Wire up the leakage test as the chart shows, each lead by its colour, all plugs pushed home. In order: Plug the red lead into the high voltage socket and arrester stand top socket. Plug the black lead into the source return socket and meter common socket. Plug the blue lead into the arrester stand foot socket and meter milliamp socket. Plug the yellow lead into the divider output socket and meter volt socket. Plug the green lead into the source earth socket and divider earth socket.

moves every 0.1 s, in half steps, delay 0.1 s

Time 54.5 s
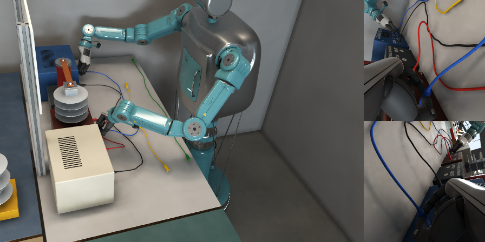C537 R396780690458589483538500407002t518534606i519557608m507544565e473735730 L442780577455588483536500407002t518466606i519443608m507455565e539742550

R492498499 L493498497
hold
Ri501495497
Rt499503498i501494496m500500499 Lt500496498i501505497m500500499
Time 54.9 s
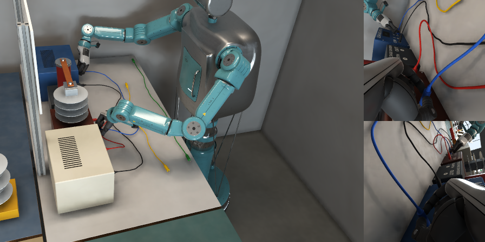C537 R396780690458589483538500407002t519534606i519557608m507544565e473735730 L441780576455588483536500407002t518466606i519443608m507455565e538742550

Rt499504498 Lt500495498i501506497
Rt500507497i502491495 Lt500493497i501508496
Rt501513493i503486491m500500501 L499502497t500487493i502513492
R496500498t501520488i504480485 L497502497t502479488i504519487
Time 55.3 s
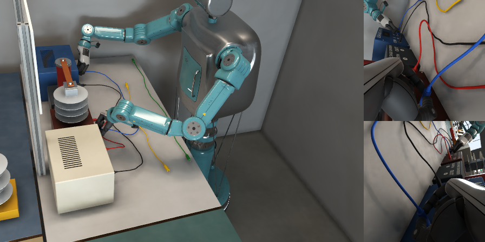C537 R396780690458589483538500407002t519534606i520557608m507544564e473735730 L441780577455588483536500407002t518466606i519443608m507455564e538742550

R491500496m500501500 L492502492t502479487i504520486
R483498495t502521487i505479485m500501499 L487500490t502478487m500500499
R481498494m500500498 L483500489t502478486
R481498494501500503500 L481500488
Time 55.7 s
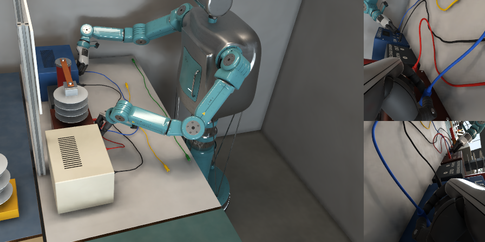C537 R395780689459589483538500407002t518534606i519557608m507545564e471734728 L440780576455588483535500406002t518466607i519443608m507455564e537741550

R480498496 L482500486
R482498497 L484500487
R486496498 L488498488
R486496496 L487498490
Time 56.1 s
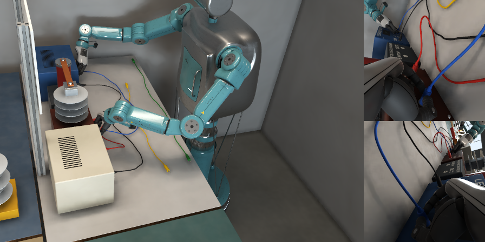C537 R393780688458589483538500408002t519534606i518557608m507545563e470733726 L439780575455588484535500406002t519466607i519443608m507455563e535741551

R485498494 L486500492
R486498492 L485500494
R485498494 L486500492
R484498496 L487500490
hold
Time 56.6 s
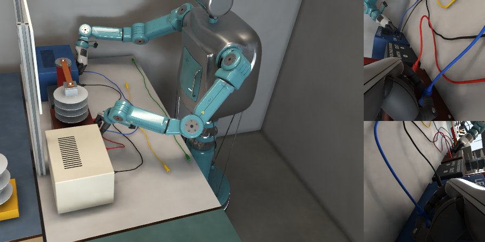C537 R393780688458589483538501408002t520534606i519557608m507545563e469733726 L438780575455588483535500406002t520466607i519443608m507455563e535740551

Ri505480486
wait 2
R491500496t500511494i502489494 L492500494t500488494i502511494
R496500498t499500500i500499500 L496500498t499500500i500501500
R498500499t500499500i500501500 L500500500t500501500i500499500
R498498499t500498500i500502500 L502498501t500502500i499498500
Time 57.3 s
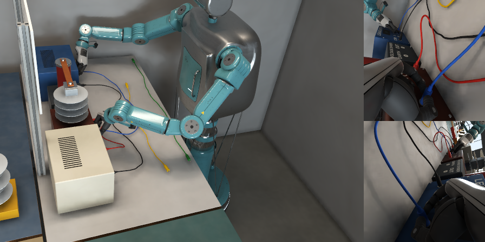C537 R393780688457589483538501408002t520534606i518557608m507545563e470733727 L438780575455588483535500406002t520466607i520443608m507455563e535741551

R503490499t500497500i500502500 L506488502t500503500i499497500
R508480501498502499500t500497500i500503500 L511474505500498500500t500503500i499497500
R515472506500516500500t498491500i499509500m500499504 L522458509500484500500t498508500i498491500m500501504
R519466510502530501500t498493501i499510499m500498507 L534450512498470499500t498507501i499491500m500500506
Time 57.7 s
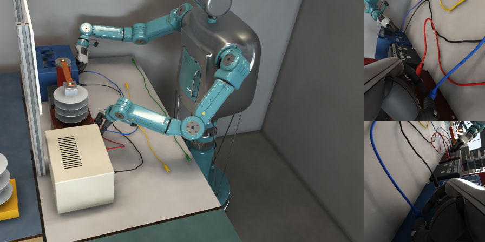C537 R394777689457589483536500407007t520530606i518560608m507545563e471734728 L440776576455588482537500407007t520470607i519440608m507455563e537741549

R529460514501538503500t498496500m500498507 L552454520498462499500t498504500i499493499m500500506
R537458516499540502500t498499500i499503500m500500506 L569464523497460501500m499500506e548530501
R551466519499540502500t499500500m499501505 L581482508499460502500t499500499m499501505
R563478520499538502500 L588498487500460500500
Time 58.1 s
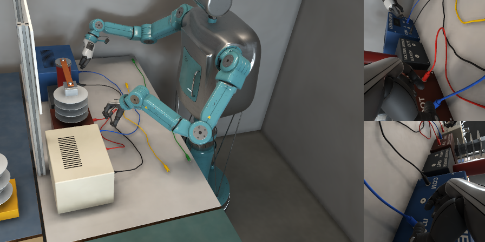C537 R400769692453588497509501400016t517525606i517569608m507543571e481738739 L452767579461587469561499421016t518475607i517431607m506456571e545744548

R572492515501538503500 L589508468498460499500m500500502
R575504508501538503500m500500501 L584510455498460499500
R575510502499538502500e575528517 L581512447498462499500
R575512497500538500500e574536501 L579512442498462499500
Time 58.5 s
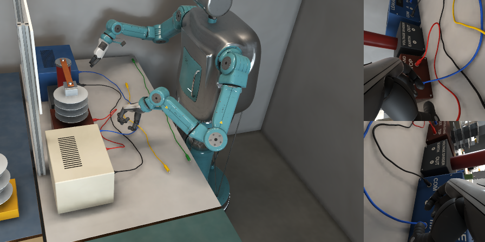C537 R416768696452587511481502402017t517524607i517569608m506543574e497741750 L471768571472587459581499442017t517475606i517431607m506456574e561749546

R574512494502538501500 L578512440498460499500
R573514492502540501500 L576512439498460499500
R574516490501540503500 L575512441498460499500
R575516488501538503500 L577512441498460499500
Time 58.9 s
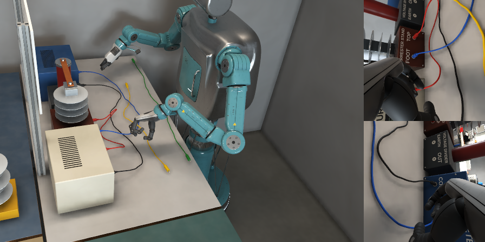C537 R432770695457587524454502411017t517524607i517569608m506543574e512748749 L488771558484586452594499467017t517475606i517431607m506456574e578749544

R574516490501538503500 L577512441497460501500e575488508
R569518492502540501500 L575514441496460500500e573488512
R556524491502540501500 L572516442496460498500
R546528489502540501500 L568518446498462499500
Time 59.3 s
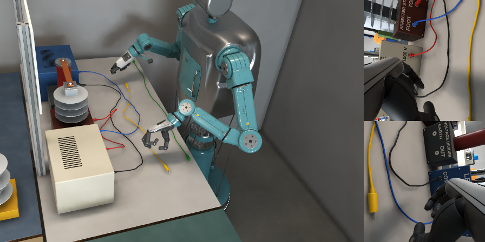C537 R447774693464586536431501428017t517524607i517569608m506543574e528756739 L505773546498586448600499495017t517475606i517431607m506456574e594746545

R541526489503538503500 L559520453498462499500
R540522493503538503500e547514446 L549522462498460499500
R531520498502538501500e521508470 L532528475498460499500
R519520501502536501500e497504488 L519532486498464499500
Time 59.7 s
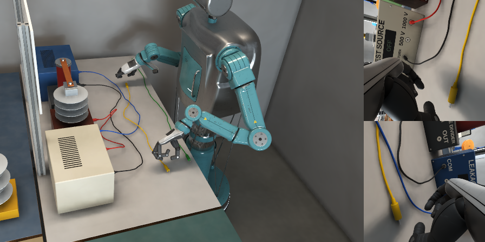C537 R455779692473585544415500447017t517524607i517569608m506543574e540761727 L516777537511585449598499520017t517475606i517431607m506456574e604745549

R507512503501524503500e491502496 L509520495498476499500
L503508499
hold
hold
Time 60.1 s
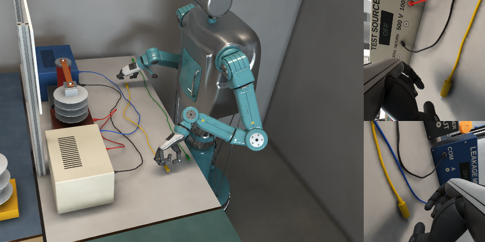C537 R458781692480585549407500463017t517524607i517569608m506543574e540761725 L519781536520585451593499538017t517475606i517431607m506456574e603749554

R503520488501510498500e491504490 L495520511497486501500
R507540479501518498500e485508483 L489540521497474501500
R505546483e494504489 L490548519497480501500
R504540491500504500500e503500497 L495542511
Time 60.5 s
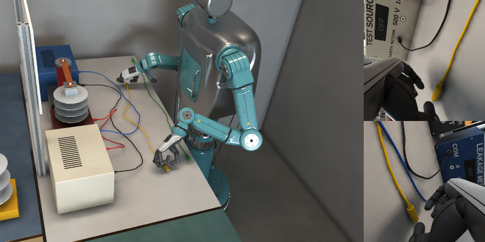C537 R459787690485585551404500470017t517524607i517569608m506543574e538762724 L518787538525585453588500548017t517475606i517431607m506456574e599754559

R503524497 L500524504500498500500
R501510498500500500500 L499510502
hold
R500502500 L500500500
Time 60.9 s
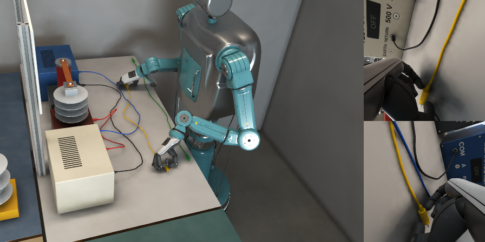C537 R459791689485585551404500471017t517524607i517569608m506543574e539762723 L518791539526584453587500549017t517475606i517431607m506456574e598756562

Rt500503500i500497500 Lt500497500i500502500
R501502498t500505500i500495500 L500500500t500495500i500504500
R501500498 L499500502
Ri500495500 Li500504500
Rt500502500i500495500 Lt501498500i501504500
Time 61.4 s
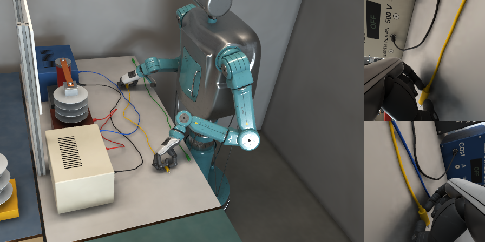C537 R459791689485585551404500471010t517529607i517565608m506543574e539762723 L518791539526584453587500549011t517471606i517434607m506456574e598756562

Rt500502500i500495500 Li501504500
Rt500502500i500495500 Lt500498500i500504500
Rt500503500i500495500 Lt500497500i500504500
Rt500503500i500495500 Lt500497500i500504500
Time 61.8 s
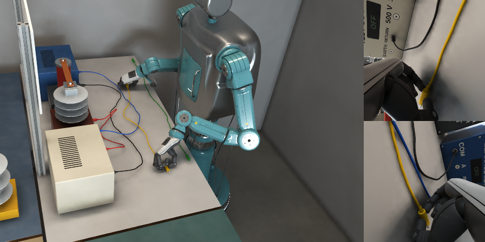C537 R459791689485585551404500471005t517531607i518560608m506543574e539762723 L517791539526584453587500549006t518469606i518439607m506456574e598756562

Rt500503500i500495500 Lt500497500i500505500
Rt500500499i500499499 Lt500497500
R500500500t501502498i501497498m500500498 L500498500t500501500i500501500
R500494500t501505496i501494496m500500497 L500484500t501498498i501502498m500500499
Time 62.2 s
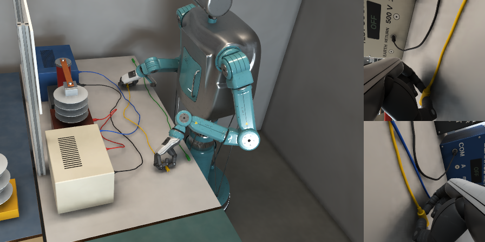C537 R459791689485585551404500471003t517533607i518557608m506543574e539762723 L517791539526584453587500549002t517466607i518442608m506456574e598756562

R500482500500498500500t501504498i501496498m500500497 L497466503500504500500t501495497i501505497m500500497
R497472501501486498500t500501499i500498499m500500497 L487450516501516503500t500497498i500503498
R494468504503474497500m500500497 L475446533501528503500t500498499i500503499m500500497
R486466507503468497500m500500497 L458452552502534501500m500500497
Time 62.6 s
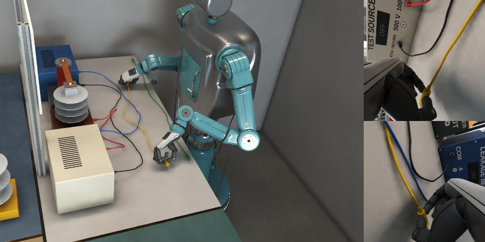C537 R459787689482585550406502465002t518533606i518557608m506543570e538762724 L515783542522585452590501543002t518466606i518442607m506456571e597755561

R477464508503466497500m500500497 L443460567504534502500m500500497
R467462512502464496500 L436472579503536503500m500500497
R460464518502464496500i501497498m500501498 L433480582503536503500
R452468521501466498500t500502499m500501498 L433484582503536503500m500500497
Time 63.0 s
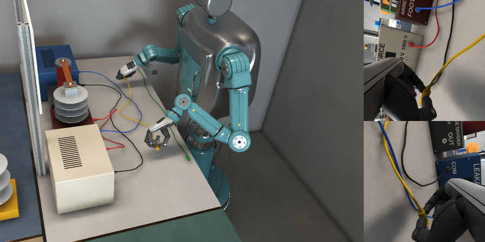C537 R453779691472584546419505442002t518533606i518557608m506543567e531759734 L503776556507586449598502518002t518466606i518442608m506456568e589758560

R447472523501466498500t500503499i501496498m500501497 L433486582503536503500m500499498e438512513
R444474524502466496500t500504498i501495498 L433488582503536503500t500497499i501504498m500499498e438508513
R444478524503466497500i501494497m500501498 L433488582504536502500t500498499e437506517
R442480523502466496500t500505497 L434488583506536502500t500497499m500500499e436504518
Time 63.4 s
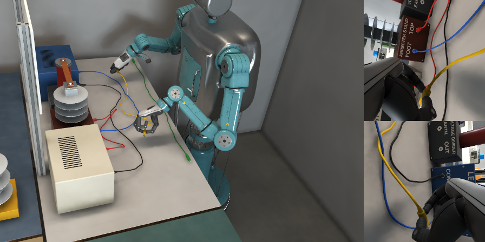C537 R442773695463584540436507424002t518534606i519557608m506545564e520752746 L488773574493587451600504492002t518466606i519442608m506455565e575761564

R442482523502466496500 L434488583505536504500t500496498i501505498m500500499
R444482524502466496500t500507497i501492496 L433488582503536503500t500495498i501505497m500500498
R444482524502464496500 L433486582503536503500i501506497
R442484523502464496500 L433486582505536504500t501494497i501507496
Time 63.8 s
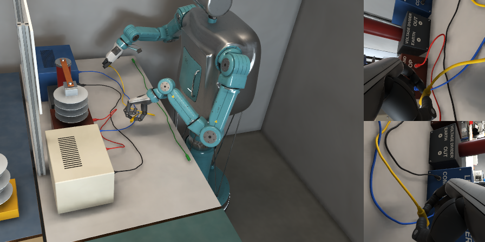C537 R429769700456584531457510410003t518534606i519557608m506545563e509741756 L473770592479587456594506466002t518466606i519442608m506455563e561761568

R440484523502466496500 L433488582505536504500e426478499
R441486521502466496500 L433488582503536503500t501493497e424472496
R442486519501466498500 L433488580504536502500e429472509
R443488517501466498500 L434488583506536502500
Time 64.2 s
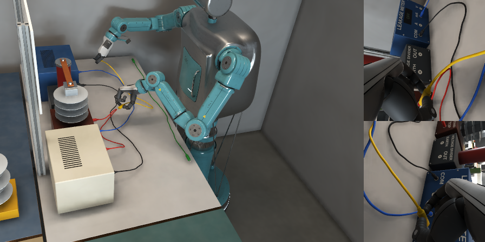C537 R417766704451585521481513403003t518534607i518557608m506545563e499729761 L459767610467587465582508443002t518466606i519443608m506455563e546757570

R444490515502466496500 L433488582505536504500
R447492508503466497500 L430488579505536504500
R451496503503464497500 L427488575505536504500
R457498499503464497500 L426492566505536504500
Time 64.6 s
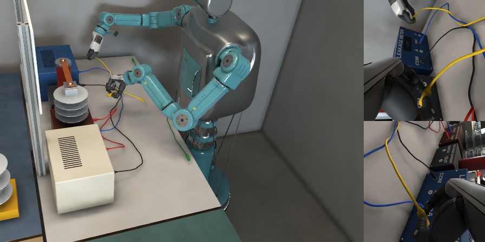C537 R405764706450586510506515401003t518534607i518557608m506545563e489725758 L444765627457587477564511424002t518466606i519443608m506455563e532751576

R462500497503466499500 L425496553504538502500e432438502
R467502495503466499500 L429502533504538502500e432424480
R472504490503468497500t500506497i501493496 L436504512506534502500e443424476
R478504491501480498500t500503498i501495498 L448504493506520502500e459442483
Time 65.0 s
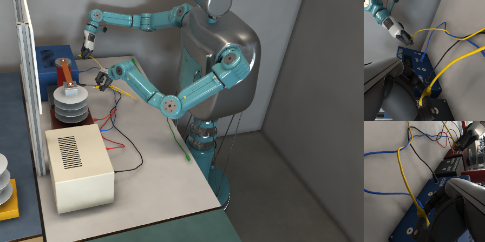C537 R397764705450587498531516406003t518534607i518557608m506545563e479725749 L429765638452587490542513410002t518466606i519443608m506455563e517738578

R483502493501492498500i501496498 L462504486e473460491
R493502497m500499501 L480504491t500494497i501506497e486478496
R496500498 Lt500496498i501504498
Rm500499502 Lt500497499m500500501
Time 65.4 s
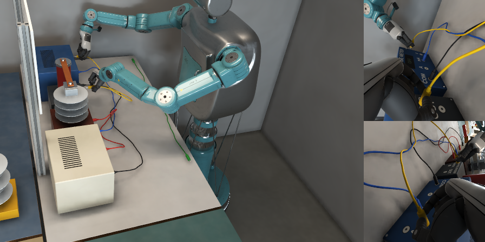C537 R394765704451587495537516409002t518534606i519557608m506545564e473725743 L422765637451587495536515408002t518466606i518443608m506455563e511729576

L501500498
Lm500500502
hold
hold
hold
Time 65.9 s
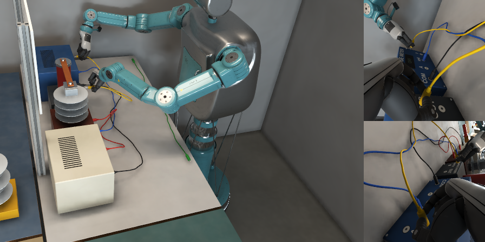C537 R394765704451587495537516409002t518534606i519557608m506544565e473725743 L422765637451587495536515408002t518466606i519443608m506455565e511729575

R500504500 L500504500
R497528503 L495528502e496496505
R491554505 L491554507e492490509
R491562507 L489560506e491490516
R492554503 L490552504e493494517
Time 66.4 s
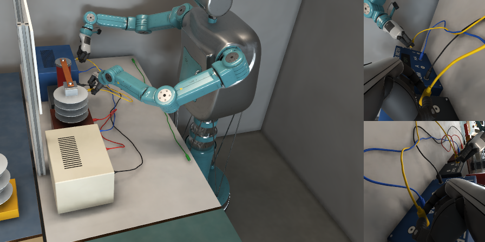C537 R393770705451587495537516409002t518534606i519557608m506544565e473726741 L421771637451587495536515408002t518466606i519443608m506455565e510728577

R495538502 L494536504e494496515
R496524500 L496522500e494496508
R495510502 L496510500e495492507
R494502498 L494504500e494490504
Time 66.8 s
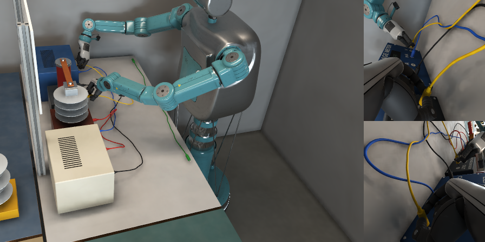C537 R392779705451587495537516409002t518534606i519557608m506544565e472728738 L419779638451587495536515408002t518466606i519443608m506455565e509727579

R493500495 L494502500e493488506
R493502495 L492502499e493490506
R495502496 L492500499
R494502498 L494500500
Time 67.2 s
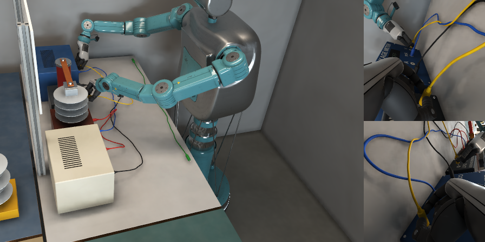C537 R391780705451587495537516409002t518534606i519557608m506544565e471728736 L418780638451587495536515408002t518466606i519443608m506455565e507725581

R493500497 L493498497
R493498497 L493500495
Ri501495498
Ri501494497m500500499
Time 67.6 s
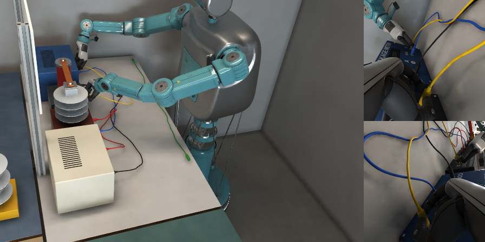C537 R390780704451587495537516408002t518534606i519557608m506544565e470728735 L417780637451587495536515408002t518466606i519443608m506455565e507724582

Rt499504498 Lt500495498i500505498m500500499
Rt499505498i501493496m500501498 Li501506497
Rt499508497i501491495m500501499 Lt500492497i501508496
R496500500t500514492i503485490m500500501 Lt501485493i503514492
